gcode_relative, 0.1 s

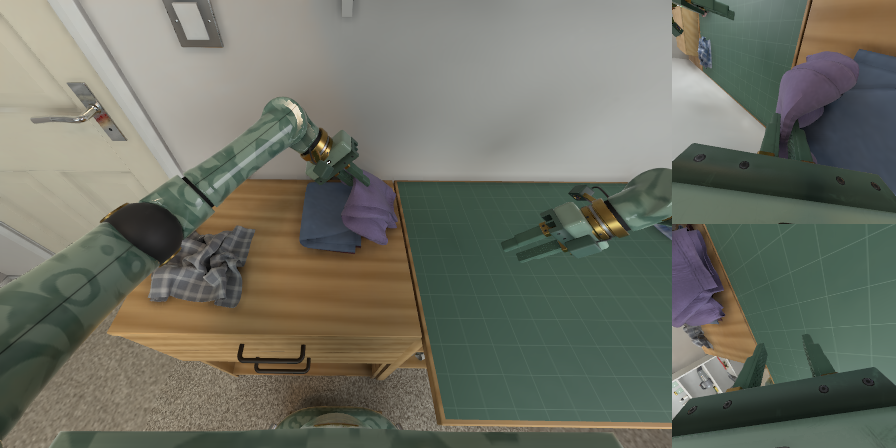R 434 -372 888, 7 57 -82, -8 -81 -58, 50. L 587 -57 935, 1 -71 -71, 1 71 -71, 11. Base. Head 0 52. Camera 158 0 1325, 62 0 -78, 0 -100 0

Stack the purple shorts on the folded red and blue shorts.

T2 G91 G1 X-0.2 Y5.6 Z-5.2 A-1.0 B0.0 C0.0 S8.5
